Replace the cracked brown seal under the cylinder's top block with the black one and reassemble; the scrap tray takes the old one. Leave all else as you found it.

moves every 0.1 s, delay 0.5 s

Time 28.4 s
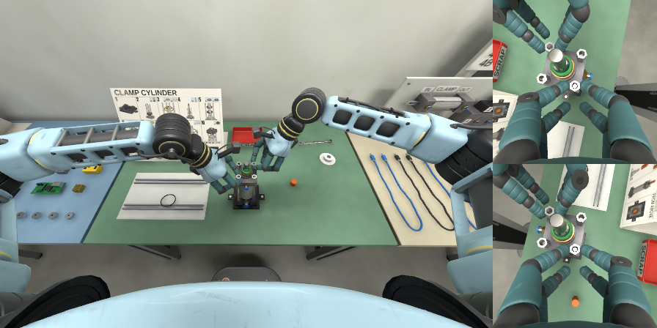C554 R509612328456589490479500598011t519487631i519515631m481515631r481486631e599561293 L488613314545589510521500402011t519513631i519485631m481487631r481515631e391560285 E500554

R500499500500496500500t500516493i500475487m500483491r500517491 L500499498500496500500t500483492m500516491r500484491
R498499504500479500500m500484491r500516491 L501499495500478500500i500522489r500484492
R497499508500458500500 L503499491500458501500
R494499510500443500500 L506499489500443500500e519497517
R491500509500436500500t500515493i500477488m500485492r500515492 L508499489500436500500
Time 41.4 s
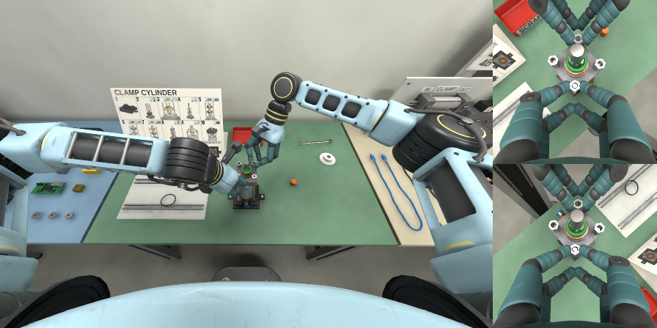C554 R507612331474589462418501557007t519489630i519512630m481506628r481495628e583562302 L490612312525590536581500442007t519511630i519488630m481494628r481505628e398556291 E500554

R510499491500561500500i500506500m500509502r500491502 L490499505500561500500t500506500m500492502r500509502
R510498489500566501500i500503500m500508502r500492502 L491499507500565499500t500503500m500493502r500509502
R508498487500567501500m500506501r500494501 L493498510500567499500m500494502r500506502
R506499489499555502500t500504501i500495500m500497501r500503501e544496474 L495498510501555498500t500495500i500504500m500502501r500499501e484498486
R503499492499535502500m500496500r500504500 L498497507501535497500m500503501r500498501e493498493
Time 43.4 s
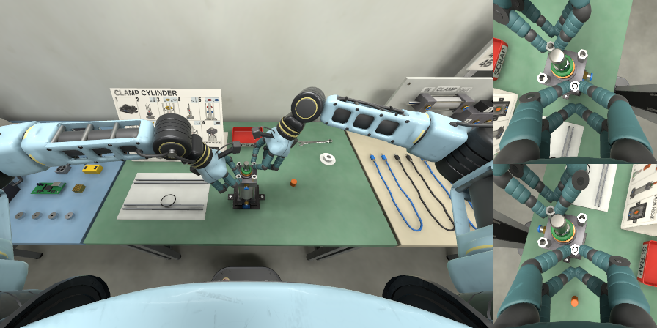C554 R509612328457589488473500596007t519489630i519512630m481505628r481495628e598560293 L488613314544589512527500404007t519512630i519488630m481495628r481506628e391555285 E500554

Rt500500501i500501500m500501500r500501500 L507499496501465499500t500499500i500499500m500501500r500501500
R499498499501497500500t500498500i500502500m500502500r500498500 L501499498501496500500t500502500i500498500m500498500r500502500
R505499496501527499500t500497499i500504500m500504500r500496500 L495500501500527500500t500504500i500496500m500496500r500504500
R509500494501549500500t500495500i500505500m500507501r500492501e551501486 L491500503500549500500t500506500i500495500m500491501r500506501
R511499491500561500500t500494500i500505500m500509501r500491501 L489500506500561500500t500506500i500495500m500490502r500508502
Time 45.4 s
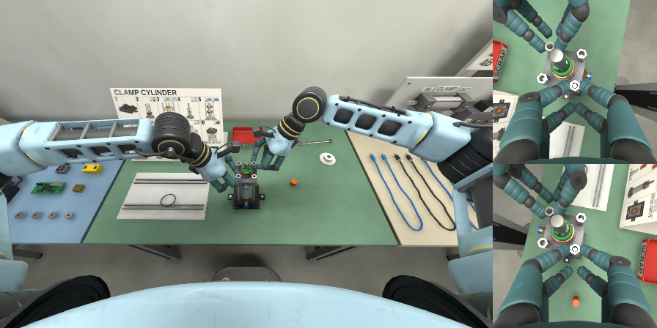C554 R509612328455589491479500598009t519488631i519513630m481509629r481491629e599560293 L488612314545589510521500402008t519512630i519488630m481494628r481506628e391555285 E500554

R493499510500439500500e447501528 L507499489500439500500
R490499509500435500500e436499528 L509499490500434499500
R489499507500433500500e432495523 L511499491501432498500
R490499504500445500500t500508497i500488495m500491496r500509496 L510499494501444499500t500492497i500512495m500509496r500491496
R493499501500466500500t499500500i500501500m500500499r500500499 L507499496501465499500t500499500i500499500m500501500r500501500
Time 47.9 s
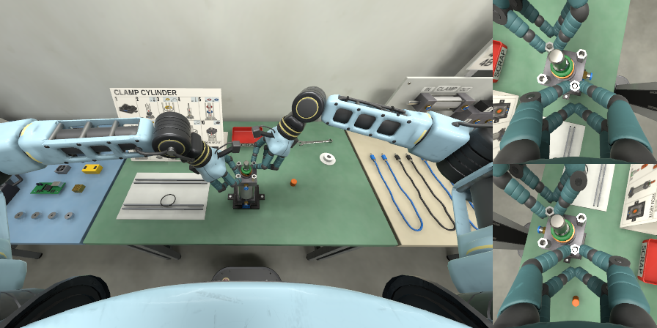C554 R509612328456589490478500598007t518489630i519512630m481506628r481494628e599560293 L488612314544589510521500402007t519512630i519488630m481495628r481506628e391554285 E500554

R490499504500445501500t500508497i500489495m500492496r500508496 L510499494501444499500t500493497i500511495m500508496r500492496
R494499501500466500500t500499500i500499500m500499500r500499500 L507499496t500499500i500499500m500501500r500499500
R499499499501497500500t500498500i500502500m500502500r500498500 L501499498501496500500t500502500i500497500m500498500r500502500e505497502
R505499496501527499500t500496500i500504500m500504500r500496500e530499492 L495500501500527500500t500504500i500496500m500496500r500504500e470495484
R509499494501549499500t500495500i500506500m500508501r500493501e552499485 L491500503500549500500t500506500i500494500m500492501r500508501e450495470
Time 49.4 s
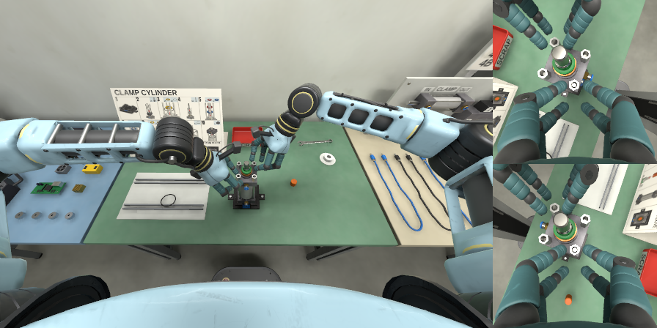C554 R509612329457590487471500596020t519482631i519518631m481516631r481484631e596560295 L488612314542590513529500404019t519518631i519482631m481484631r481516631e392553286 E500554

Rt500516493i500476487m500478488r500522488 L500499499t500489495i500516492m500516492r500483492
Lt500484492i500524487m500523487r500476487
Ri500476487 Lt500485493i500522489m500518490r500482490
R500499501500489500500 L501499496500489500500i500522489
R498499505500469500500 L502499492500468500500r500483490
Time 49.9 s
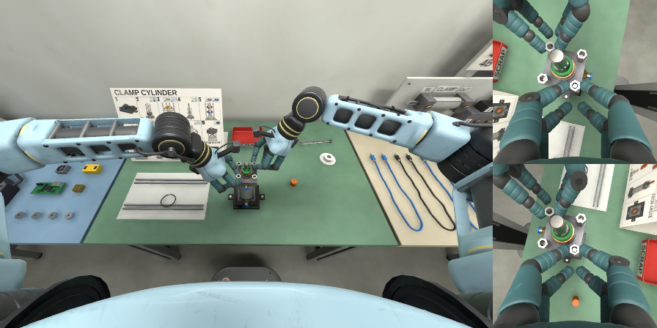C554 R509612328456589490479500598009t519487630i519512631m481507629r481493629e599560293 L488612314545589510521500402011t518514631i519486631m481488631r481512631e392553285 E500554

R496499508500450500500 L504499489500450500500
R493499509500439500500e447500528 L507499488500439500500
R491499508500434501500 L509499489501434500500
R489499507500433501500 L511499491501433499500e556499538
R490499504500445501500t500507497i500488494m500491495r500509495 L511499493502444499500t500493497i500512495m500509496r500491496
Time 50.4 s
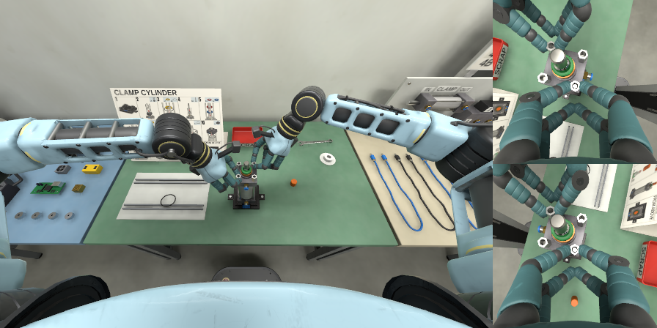C554 R509612328457589487473500596007t519488630i519511630m481505629r481495629e598560293 L488612314544589512527500404007t519512630i519489630m481495628r481505628e392553285 E500554

R494499501500466500500t500499500i500499500m500499500r500500501 L507499496501465499500t500499500i500499500m500500499r500499500
R498499499501486500500t500498500i500502500m500502500r500498500 Lt500502500i500497500m500498500r500502500
Rt500496500i500504500m500504500r500496500 L501499498t500504500i500496500m500496500r500504500
Rt500494500i500506500m500509500r500492500 Lt500504500i500496500m500496500r500504500
Ri500506500m500510501r500491501 Li500498500m500497500
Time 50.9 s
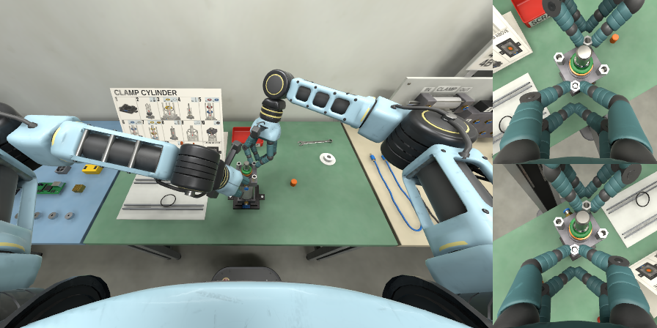C554 R507612331481589458409500541007t519488630i519512630m481505629r481495629e578561303 L491613311518590540591500458007t519512630i519489630m481495628r481505628e403553294 E500554

Ri500504500r500492501 Li500498500m500494501r500507501
Rm500505501r500494501 Lt500502501i500498501m500493502r500508502
R501499499500503500500t500500501m500503501 L500499499500504500500i500498501m500493502r500507502
R504500497500521500500r500498501 L496500501500521500500i500498501r500505502
R508500495500541500500m500502501 L492500503500542500500t500501500m500497501r500503501
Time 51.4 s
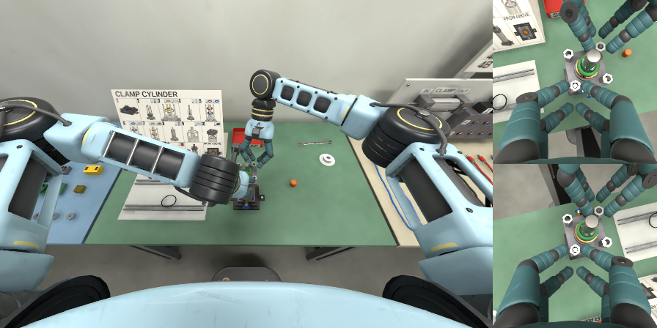C554 R506613332490589455403500522018t519482630i519517631m481512629r481488629e569561305 L492614310510589544598500479016t519517630i519484630m481490628r481509629e412554299 E500554

R510500492500557500500e558503482 L490500505500557500500
R511499490500563500500e562500476 L490499506501563499500i500499500
R509498488500566501500e559497472 L492498509501565499500r500501500
R507498487500563501500t500506500i500496500m500495500r500505500e550495472 L494498510501562498500t500495500i500505500m500504500r500495500
R504498490499545502500 L497497509501545498500
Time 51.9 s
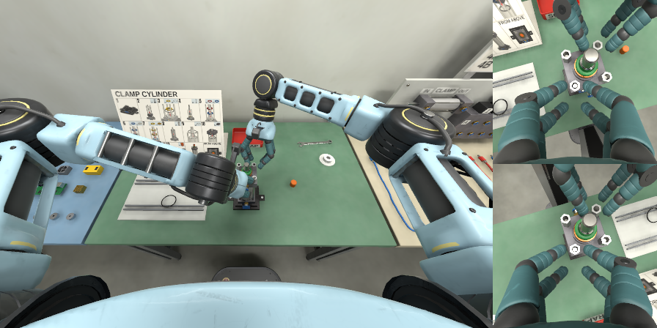C555 R506613331485589457406500534023t519481631i519520631m481518631r481481631e571561305 L491614311515589542594500467021t519519631i519482631m481482630r481518631e410554298 E500554

R502499494499525502500t500506500i500496500m500495500r500505500 L499498505500525498500i500505500m500505500r500494500
Rt500504500i500496500m500495500r500505500 Lt500495500i500505500m500505500r500495500
Ri500496500 Lt500499500i500503499m500502500r500497499
Rt500501499i500496500 Lt500493497i500511495m500510496r500489495
Rt500505498i500496498m500495498r500505498 Lt500488494i500520490m500518491r500481490
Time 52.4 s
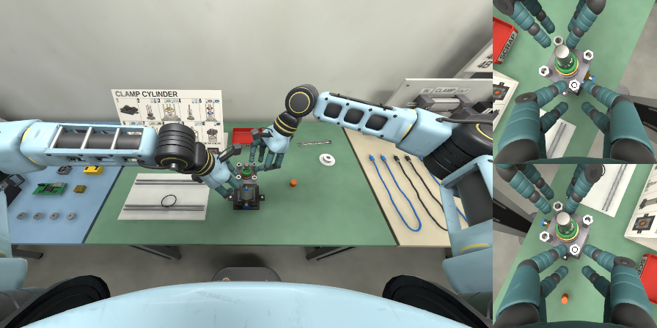C554 R509613329459590486466500594018t519484631i519518631m481517631r481483631e594561296 L488614314542590516535500406018t519517631i519483631m481483631r481517631e393553287 E500554

Rt500510496i500489495m500489495r500511495 Lt500484492i500525487m500522488r500478488
R500499499500496500500t500513495i500485493m500485493r500515493 L500499498500497500500r500483491
R499499503500479500500m500488494r500512494 L501499495500479500500m500517491
R497499507500458500500i500485494 L503500491500458501500
R494499510500443500500t500510496i500486495m500491496r500508496 L505500489500443500500
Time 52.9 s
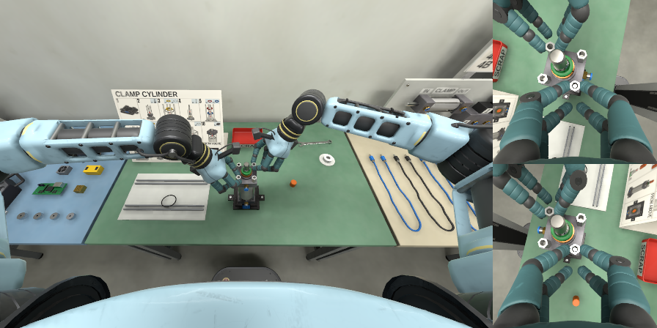C554 R509613328456589491480500598010t519487631i519514631m481512631r481489631e599561293 L488614314545589510521500402008t519512630i519488631m481491629r481507629e392553286 E500554

R491499510500436500500i500488495m500493497r500507497 L507499489501436500500
R489499508500434500500t499508496r500506497e432499527 L510499490501434499500
R488499505500437500500t500506498i500492497m500495498r500504498e433493521 L511499492501436499500t500489495i500518491m500513493r500488493
R491499503500455500500t500502499i500497499m500498499r500502499e450493513 L509499494501454499500t500496499i500506498m500504498r500496498
R496499500500480500500t500499500i500501500m500501500r500499500 L504499497501479499500t500501500i500499500m500499500r500501500
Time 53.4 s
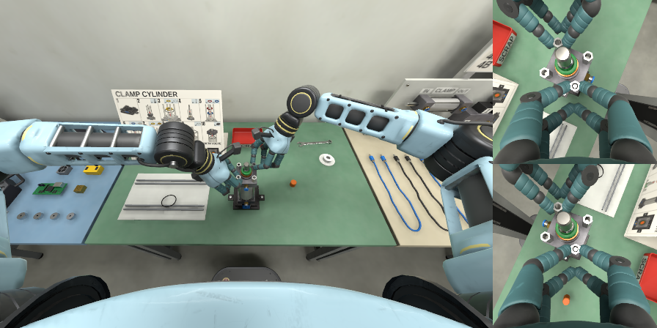C554 R509613329460589479453500588008t519489631i519513630m481506629r481494629e595562296 L489614313539590521547500412007t519511630i519488630m481494628r481504628e392553286 E500554

R502499497501513500500t500497500i500503500m500503500r500497500 L498499499501513500500t500503500i500497500m500497500r500503500
R507499495501539500500t500496500i500505500m500505500r500495500 L493500502500539500500t500505500i500495500m500495500r500505500
R510499492501556500500t500493500i500508500m500509501r500491501 L490500504500556500500t500506500i500494500m500492501r500509501e446495466
R511499490500564500500i500504501m500509502r500491502e564500475 L490499507500563500500t500504501m500492502r500510502e450494465
R510499488500566500500t500497500m500507502r500493502 L491498509501566499500m500493502r500508502e462496469
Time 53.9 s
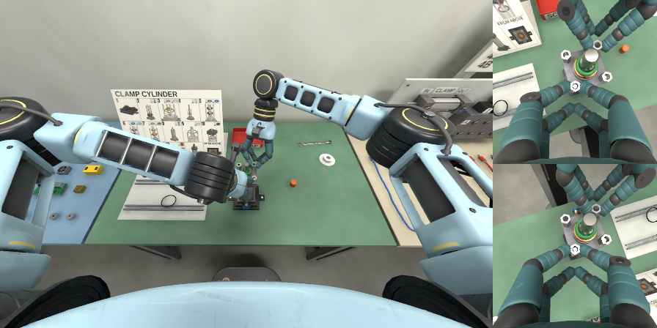C555 R506613332488589455403500526009t519488631i519513631m481507629r481493629e571561305 L492614311512589543597500474008t519512630i519488631m481493628r481505628e410553298 E500554

R507499488499563501500t500505500i500495500m500498501r500502501 L494498511501563498500t500497501i500504500m500501502r500500502e477499480
R504499490499546502500 L496498509501545498500t500496500i500504500r500498501
Rt500506500i500494500m500495500 L499498505500525498500t500495500i500504500r500497501
R501499497t500505500i500495500r500503500 Lt500495500i500504500m500504500r500496500
Rt500502499i500498499m500498499 Lt500496500i500504500
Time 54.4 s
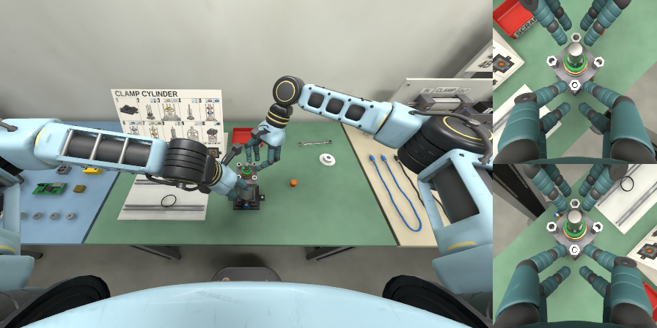C554 R508613330466590471435500576024t519480631i519520631m481516630r481484630e585562301 L489614312533590529565500424022t519519631i519481631m481485630r481515629e398552291 E500554

Rt500507497i500490496m500490496r500510496 Lt500498499i500503499m500505498r500496499
Rt500513494i500482491m500482491r500518491 Lt500492496i500512495m500513494r500488495
Rt500516492i500477488m500479488r500522488 Lt500486493i500521490m500520489r500480490
R500499499500497500500m500483490 L500499499500497500500t500485493i500523488m500520489r500480489
R499499503500479499500t500516492i500477488m500483490 L501499495500479500500t500485493i500523488m500518490
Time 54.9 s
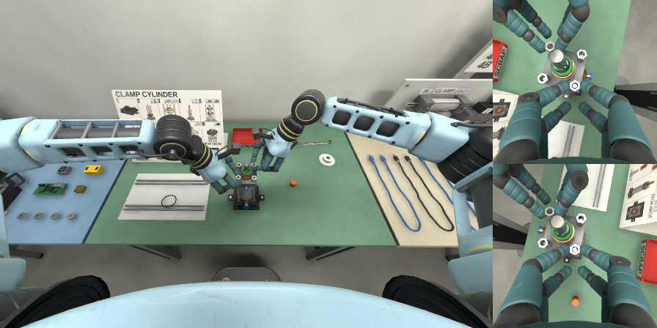C554 R509613328455589491479500598011t519487632i519514631m481512631r481488631e599560293 L488614314544589510521500402011t519513631i519486631m481487631r481513631e392552286 E500554

R497499507500458500500t500515493 L503500491500458500500r500482490
R494499509500443500500 L506500489500443500500
R492499509500436501500 L508499489501436500500
R490499508500434501500 L510499490501433499500
R489499506500437500500t499511495i500482491m500487493r500513493e434496520 L511499492501436499500t500489495i500517492m500514493r500486493e558502536
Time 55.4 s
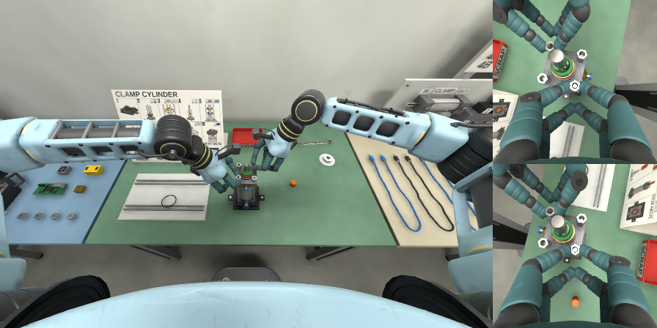C554 R509613328456589489477500597007t519489630i519512630m481505628r481495628e599560293 L488614314544589510523500403007t519512630i519488630m481495628r481506628e392552286 E500554

R492499503500455500500t500504499i500494498m500495498r500505498e452494512 L509499495501454499500t500496499i500506498m500505498r500495498
R496498500500480500500t500499500i500501500m500501500r500499500 L504499497501479500500t500501500i500499500m500499500r500501500
R503499497501513500500t500497500i500503500m500503500r500497500 L498499500501513500500t500503500i500497500m500497500r500503500
R508499495501540500500t500495500i500505500m500505500r500495500 L493500502500539500500t500505500i500495500m500495500r500505500
R510500492501557500500t500494500i500506500m500508501r500491501e557502483 L490500504500557500500t500506500i500494500m500491501r500509501
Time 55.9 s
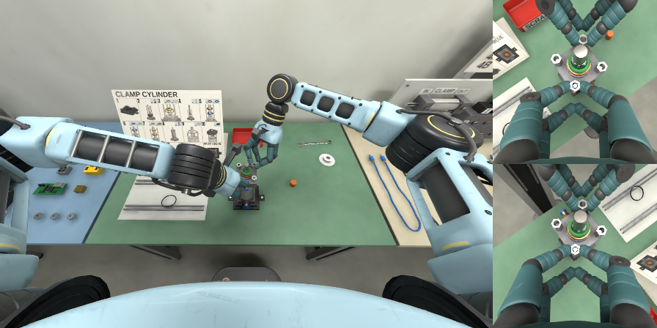C554 R507614331477589460413500550007t519489630i519512630m481505628r481495628e581563302 L490614311522590539587500450007t519512630i519488630m481495628r481506629e401552293 E500554

R510499490500564500500i500504500m500509502r500491502e563500475 L490499506500564500500m500491502r500509502
R509499488500566501500m500508502r500493502e560497471 L491498509501566499500t500502501m500492502
R507499487499563501500t499504501i500496501m500499502r500501502e550496472 L494498511501563498500t500497501i500504501m500501502r500498501
R505499490499545502500t499504500i500496500m500498501 L497497509501545497500i500504501m500503501
R502499494499525502500t500504500i500496500m500497500r500504500 L499498505500525498500t500495500i500504500
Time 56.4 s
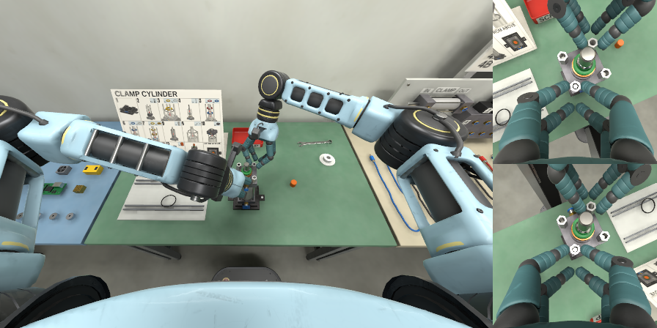C555 R507613331479589461412500548016t519484630i519516630m481509628r481490629e575561304 L491614311521590539588500453016t519516630i519484630m481491629r481510629e407552296 E500554

Rt500505500i500495500m500496500r500504500 Lt500494500i500505500m500504500r500497500
R500499498 Lt500497499i500504499m500504499r500497499
Rt500501499i500498499m500498499r500503499 Lt500493497i500512495m500512495r500488495
Rt500507496i500489495m500490495r500511495 Lt500487494i500520491m500520491r500480491
Rt500512494i500480490m500482491r500519490 Lt500484492i500524487m500522488r500478488
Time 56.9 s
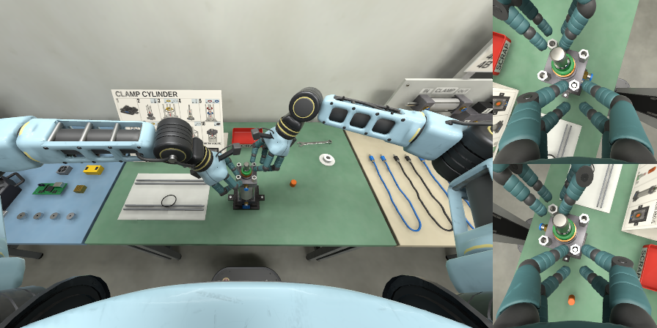C554 R509613328457590489475500597015t518484631i519516631m481514631r481486631e597560294 L488614314544589512525501403016t519517631i519484631m481486631r481514631e392551286 E500554

R500499500500496500500t500515493i500477488m500480489r500521488 L500499498500496500500r500482490
R499499503500479500500i500477488m500483491 L501499495500479500500i500524488r500482490
R497499507500459500500m500483491 L503499491500458500500t500485493
R494499509500443500500 L506499489500443500500
R491499509500436500500i500477488e440502529 L508499489501436499500
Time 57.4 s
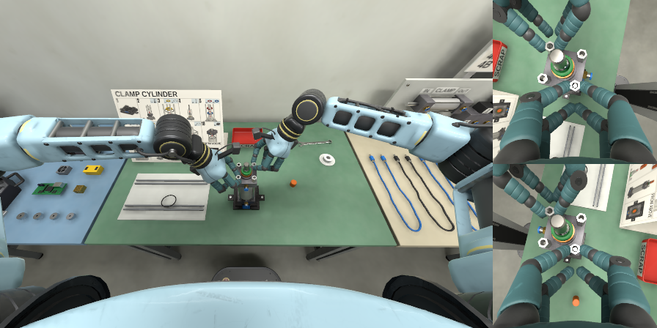C554 R509613328456589490479500598008t519488630i519513630m481507628r481494629e599560293 L488614314544589509521500402007t519512630i519488630m481495629r481506628e392551285 E500554

R489499507500434501500e433498527 L510499490501434499500
R489499505500437501500t500511495i500482491m500487493r500513493e432495522 L512499492502436499500t500488495i500518491m500514492r500486492
R492499502500455500500t500504499i500494498m500496498r500505498 L509499495501454499500t500496499i500506498m500505498r500495498
R496498500501479500500t500499500i500501500m500501500r500499500 L505499497501479499500t500501500i500499500m500499500r500501500
R502499497501513499500t500497500i500503500m500503500r500497500 L498499500500513500500t500503500i500497500m500497500r500503500
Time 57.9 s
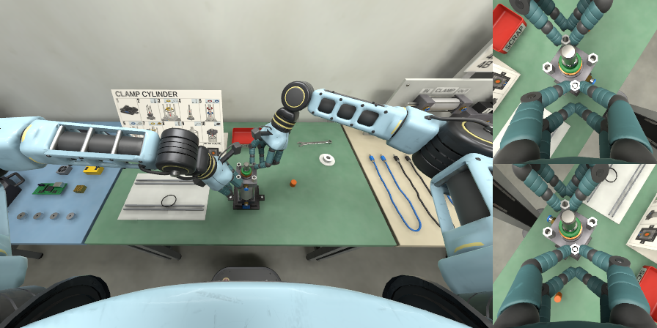C554 R509613330465589472438501579007t519489630i519512630m481506628r481495628e591562298 L489614312535590527562500422007t519512630i519489631m481495629r481505628e394550288 E500554

R507499495501539500500t500495500i500505500m500505500r500495500 L493500502500540500500t500505500i500495500m500495500r500505500
R510500492501557500500t500494500i500506500m500508501r500491501 L490500504500557500500t500507500i500494500m500491501r500509501
R511499490500564500500t500495501i500504501m500509502r500491502e564500475 L490499506500563500500t500505501m500490502r500509502
R510499488500566500500t500498501m500507502r500492502e559497472 L492498509501566499500t500502501r500507502
R508498488499563501500t500503501i500496501m500499502r500501502e552493471 L494498511501563498500t500496500i500505500m500502501r500498501
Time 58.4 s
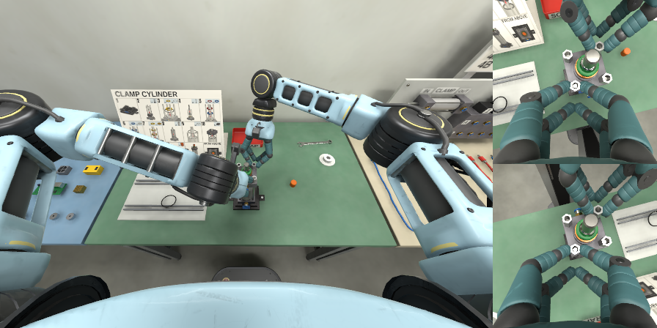C555 R506613332489589455403500525010t519487630i519514631m481507628r481494629e569561305 L492614310511589544597500475010t518513630i519487631m481493629r481507629e412551299 E500554

R505499490499545502500t500504500i500495500m500498501r500503501 L496498509501545497500t500495500i500505500m500504501r500497501
R502499494499525502500t500505500i500494500m500497501 L498498506500525498500t500495500i500505500r500496500
Rt500505500i500495500m500496500r500504500 Lt500495500i500505500m500503500r500497500
Rt500503499i500495498m500496498r500505498 L500499500t500499500i500502500
Rt500507497i500488495m500488495r500512495 Lt500495498i500509497m500510496r500491497
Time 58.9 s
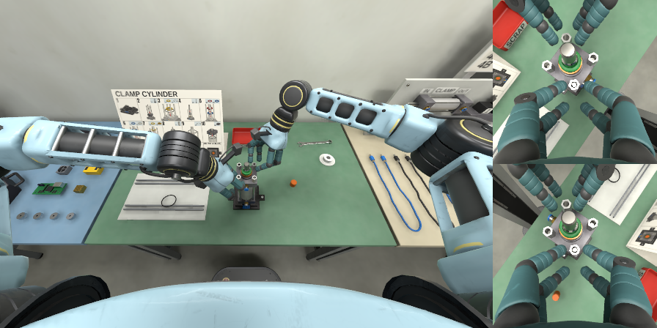C554 R509613330462590478451500587022t519481631i519519631m481517630r481483630e590561298 L489614313538590522549501413023t518520631i519481631m481483631r481517631e395551288 E500554

Rt500513493i500479489m500481490r500519490 Lt500488495i500518492m500518492r500482492
Rt500515492i500476487m500480489r500520488 Lt500483492i500525487m500524487r500477487
R500499499500497500500t500515493i500476487m500482490r500518490 L500499498500496500500t500485493i500523487m500519489r500481489
R499499503500479500500m500483491 L502500494500478500500t500485493i500523488m500518490r500482490
R497499507500458500500 L503500490500458500500i500522488
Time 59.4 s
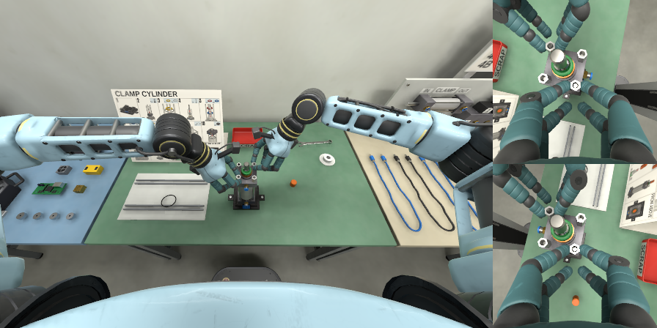C554 R509613328456589490479500598010t519487631i519513631m481511630r481490630e599560293 L488613314544589509521500402011t518514631i519487631m481488631r481512631e392551285 E500554

R494499509500442500500 L506499488501443500500t500486494m500517491r500483491
R492499509500436501500 L508499489501436500500
R490499507500434501500e433499526 L511499490501434499500e550498535
R489498505500437501500t500511495i500482491m500487493r500513493e434495520 L512499492501436499500t500489496i500517492m500513493r500487493
R492498502500455500500t500504499i500493498m500495498r500504498 L509499495501455499500t500496499i500506498m500505498r500495498
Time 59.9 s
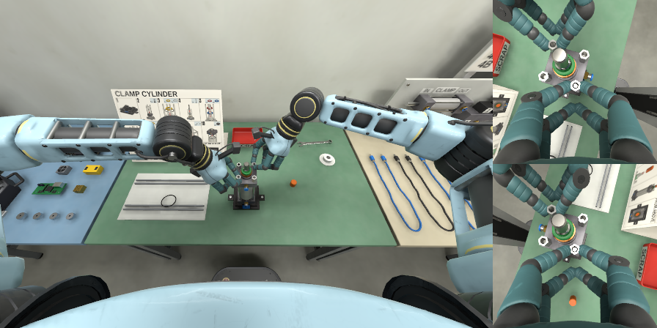C554 R509613329458589485468501595007t519488630i519512630m481506628r481495628e598560294 L488613314542589515533500406007t518512630i519489631m481495629r481506629e392551286 E500554

R497498500501480500500t500499500i500501500m500501500r500499500 L505499497501479499500t500501500i500499500m500499500r500501500
R503499497501513500500t500497500i500503500m500503500r500497500 L498499500501513500500t500503500i500497500m500497500r500503500
R508499495501540500500t500495500i500505500m500505500r500496500 L493500502500539500500t500505500i500495500m500495500r500505500
R510500492501557500500e557502483 L490500504500556500500t500507500i500493500m500490501r500509501
R510499490500564500500t500498500m500505501r500494501e562499476 L490499506500563500500t500505500i500495500m500490501r500509501
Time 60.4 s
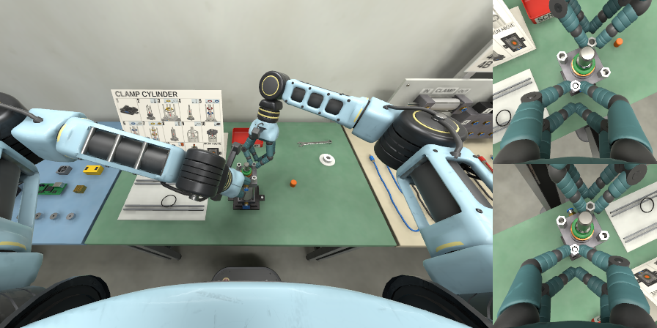C554 R506613332484589457406500534007t519488630i519512630m481506628r481495628e575562304 L491614311515590542594500466007t518512630i519489631m481495629r481506629e406550296 E500554

R509499488500566501500t500499501i500502500m500506502r500493502e559497472 L492498509501566499500t500501500m500492501r500507501
R507499487499563501500t500503501i500495500m500501502r500499502e550496472 L494497511501563498500t500496500i500505500m500503501r500497501
R505499490499545502500i500495500r500501502e534496479 L497498509501546498500t500491501i500505500m500503501r500497501
R502498494499525502500t500505500m500498501 Lt500496500i500505500m500504500r500496500
Rt500501499m500500501r500500501 Lt500495500i500505500m500503500r500497500
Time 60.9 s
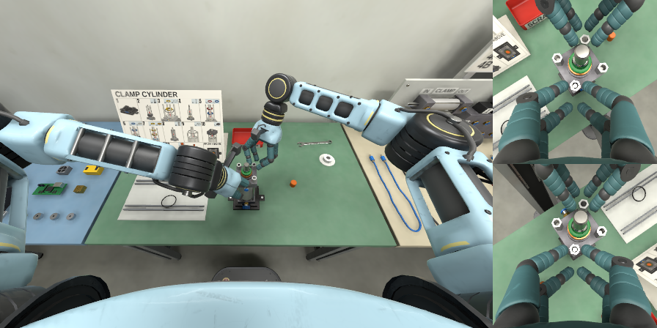C554 R508613331472590465422500563018t519483630i519517631m481511628r481491628e580562302 L490614311527590535578500438021t518519631i519482631m481487630r481513630e402550293 E500554

Rt500504498i500493497m500494498r500506497 Lt500496498i500507497m500508497r500492497
Rt500510495i500483492m500485493r500515492 Lt500490496i500516493m500516493r500484493
Rt500516493i500476487m500477488r500523487 Lt500484492i500524488m500523488r500477488
Rm500482490r500517490 Li500523488
R500499499500497500500i500477488r500516491 L500499498500497500500t500484493i500523488m500518490r500482490
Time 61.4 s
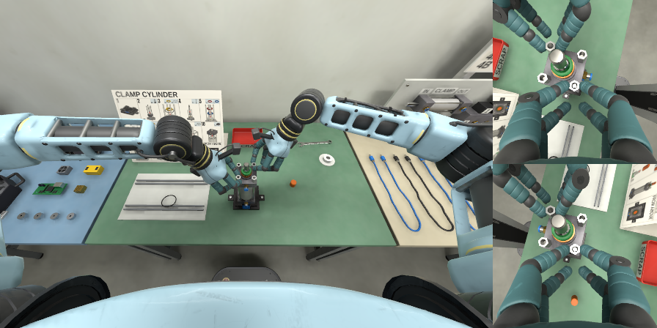C554 R509613328456589490477500597012t519486631i519514631m481513631r481488631e598560294 L488614314544589511523501403012t518514631i519485631m481486631r481514631e392550286 E500554

R499499503500479500500 L501499495500479500500t500485493
R497499507500458500500 L503499491500458500500
R495499509500443500500 L505499489500443500500
R492499509500436500500 L508499489500436499500
R490499507500434501500e435497526 L510499490501434499500
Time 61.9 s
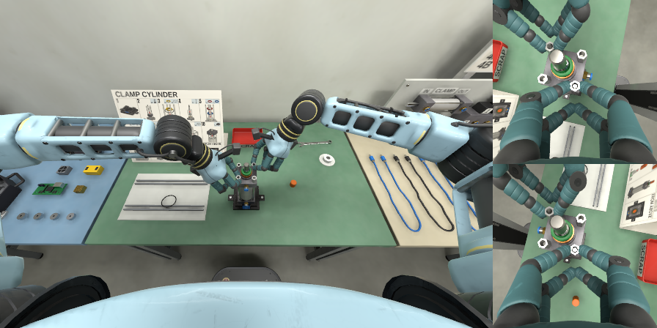C554 R509613328456589490479500598007t519488630i519512630m481506628r481495627e599560293 L488614314544589510521500402007t518512630i519488630m481495628r481505628e392550286 E500554

R489499505500437501500t500511496i500482492m500488494r500512494 L511499492501436499500t500488495i500518492m500513493r500487493
R492498503500455501500t500504499i500494498m500496498r500504498 L509498495502454499500t500496499i500506498m500505498r500495498
Rt500499500i500501500m500501500r500499500 Lt500501500i500499500m500499500r500501500
Rt500497500i500503500m500503500r500497500 L502499498t500503500i500497500m500497500r500503500
Rt500495500i500504500m500504500r500496500 L501499498500498500500t500504500i500495500m500495500r500505500
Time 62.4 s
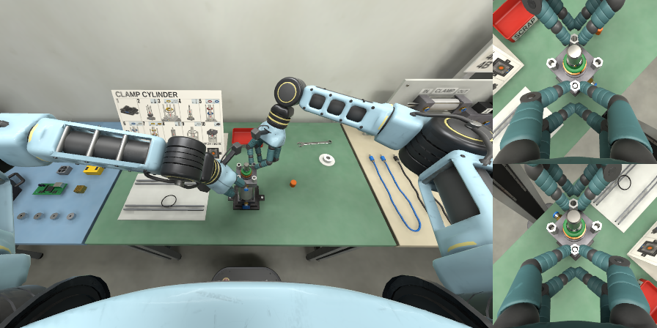C554 R508613331471589465424501565007t519489630i519512630m481506628r481495627e586562300 L490614312529590533576500435007t518512630i519489630m481495628r481505628e397549290 E500554

Lt500506500i500494500m500491501r500508501
R500500498t500498500m500505501r500494501 Lt500504500m500491502r500509502
Rt500498500i500502500m500507502r500493502 L500500499m500492502r500508502
Ri500502500m500507502r500492502
R503500498500512500500t500498501i500502500r500494502 L498500500500512500500m500497501
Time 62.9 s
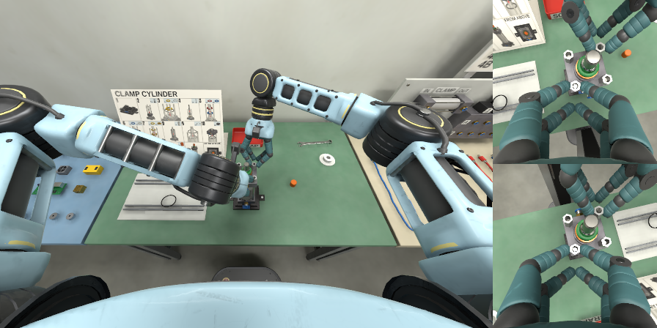C554 R506613332490589455402500522012t519486630i519515631m481509628r481493628e569560305 L492613311510589545598500478012t518515630i519486631m481492629r481508629e413550299 E500554

R506500496500532500500m500504501r500496502 L494500501500532500500e467495482
R509500494500550500500r500497501 L491500504500550500500
R510499491500561500500 L490499505500561500500m500499500r500501500
R510499489500565500500 L491499508500565499500
R509498487500566500500e556495471 L492498510500566499500
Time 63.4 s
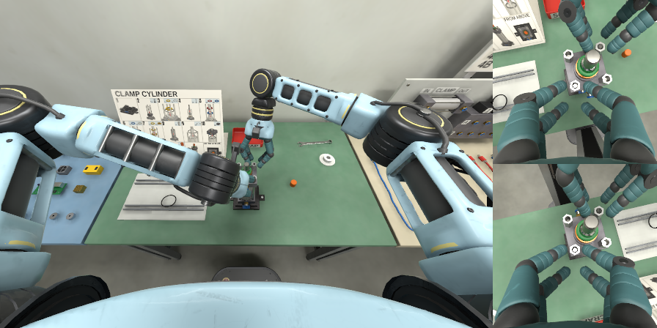C554 R506613332490589455403500523020t519482630i519518631m481516630r481484630e569560305 L492613310510589544598500478022t518519631i519481631m481482631r481518631e413550299 E500554

R506498489499555501500t499505500i500496500m500496500r500505500e541493476 L495498510501555498500t500496500i500504500m500505500r500496500
R503498492499535502500 L498497507501535497500m500505500
Rt500505500i500496500m500496500 Li500504500m500505500r500496500
Rt500505500i500496500m500496500r500505500 Lt500496500i500504500m500505500r500496500
Ri500496500m500496500 Li500504500r500496500
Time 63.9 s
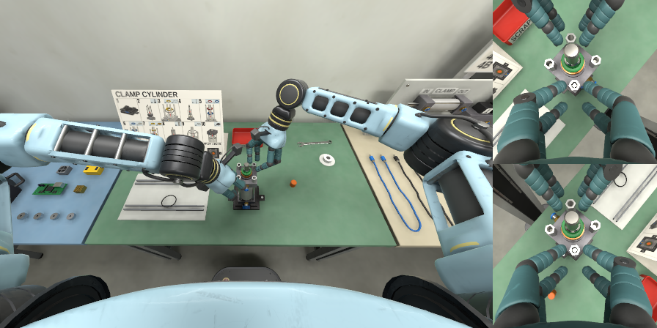C554 R509614330464590475443500582022t519481631i519519631m481519631r481481631e588562300 L489614312536590525557500418022t518519631i519480631m481481631r481519631e397549290 E500554

Rt500502499i500498499m500498499r500503499 Lt500496500i500504500r500496500
Rt500508496i500489495m500490495r500511495 Lt500497499i500506498m500506498r500494498
Rt500513493i500480490m500482491r500518490 Lt500491496i500515493m500515493r500486494
Rt500515493i500477489m500480490r500519490 Lt500486493i500523488m500522488r500479489
Ri500477489 Li500523488r500482490
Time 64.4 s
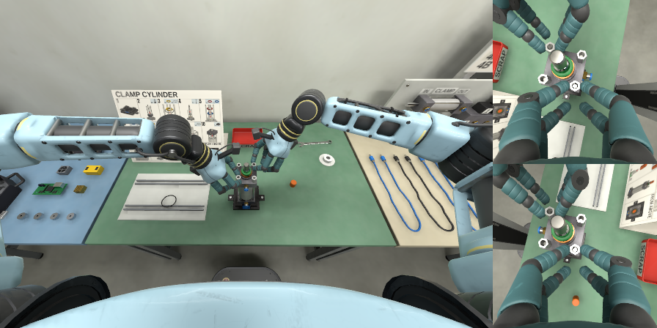C554 R509613328456589491479500598012t519487631i519515631m481515631r481486631e599560293 L488614314545589510521500402014t518515631i519485631m481486631r481515631e392550286 E500554

R500499501500489500500t500515493i500477488r500516492 L500500497500488501500t500485493i500524488m500518490r500482490
R498499505500468500500 L502500493500468501500
R496499509500450500500 L504500489500449501500
R493499510500439500500 L507500488500439500500
R490499509500435500500 L509500490501434499500e541497531
